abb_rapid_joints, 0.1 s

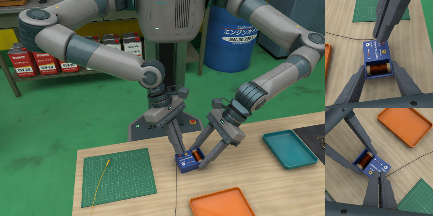R joints 93 30 -107 104 -107 54 -143, 662 -47 67, 31 29 -91, 69 -72 0, 4. L joints 74 32 -87 93 87 -51 -19, 664 17 20, 14 -56 -82, -97 -24 0, 60. Torso joints 664. Camera 1147 -153 648, -76 8 -64, 11 99 0
T_ROB_R: MoveAbsJ [93.3,29.8,-106.7,104.1,-106.7,53.7,-143.0], vmax, fine, tool0;
T_ROB_R: g_MoveTo 3.6;
T_ROB_L: MoveAbsJ [73.7,32.0,-87.5,93.0,86.6,-50.7,-19.4], vmax, fine, tool0;
T_ROB_L: g_MoveTo 59.6;
Set_torso [664.3];

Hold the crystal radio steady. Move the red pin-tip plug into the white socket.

T_ROB_R: MoveAbsJ [93.4,29.8,-106.7,104.1,-106.6,53.7,-143.0], vmax, fine, tool0;
T_ROB_R: g_MoveTo 0.0;
T_ROB_L: MoveAbsJ [73.7,32.0,-87.5,92.9,86.7,-50.8,-19.5], vmax, fine, tool0;
T_ROB_L: g_MoveTo 49.6;
